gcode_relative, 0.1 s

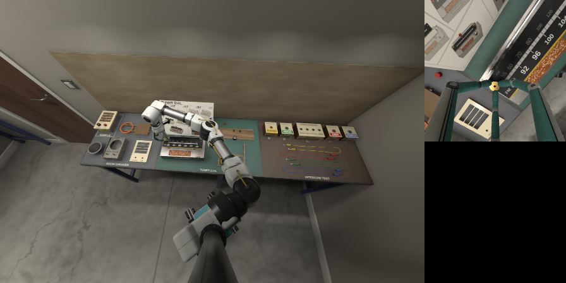R 673 -40 122, 0 0 -100, -84 55 0, 18, tips 0 -17 197, 12 7 196, -14 8 197. Base. Head -35 62. Camera 37 -41 1080, 38 -26 -89, -57 -82 0

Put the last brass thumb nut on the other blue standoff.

G91 G1 X-6.0 Y-17.0 Z7.7 A-0.1 B-0.2 C-0.2 S35.4
